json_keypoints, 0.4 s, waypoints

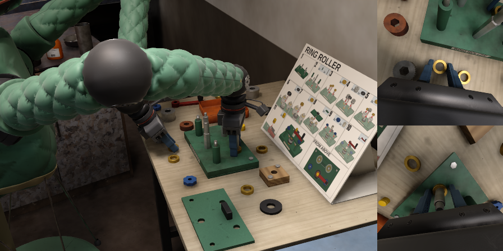R 674 -357 34, 0 0 -100, -53 -85 0, 45. L 518 -232 16, 53 -2 -85, -4 -100 0, 33. Camera 254 -1399 700, 23 86 -46, 95 -30 -8
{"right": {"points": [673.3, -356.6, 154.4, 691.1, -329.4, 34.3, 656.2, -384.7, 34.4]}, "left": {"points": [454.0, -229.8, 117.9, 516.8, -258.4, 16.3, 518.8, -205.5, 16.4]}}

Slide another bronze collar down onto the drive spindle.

{"right": {"points": [677.8, -358.1, 184.4, 695.6, -330.7, 64.4, 661.2, -386.4, 64.4]}, "left": {"points": [454.1, -229.7, 148.0, 517.4, -241.9, 46.3, 518.2, -221.9, 46.4]}}
